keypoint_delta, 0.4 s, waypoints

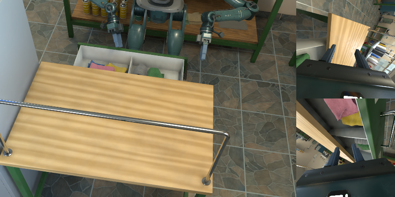R -70 1378 1442, 26 63 -73, 38 63 68, 39. L 371 1263 1261, -10 65 -75, -7 -76 -64, 60. Base. Camera 2210, 6 79 61, 100 -7 0

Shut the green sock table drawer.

R494548567567454503533475492 L500500500
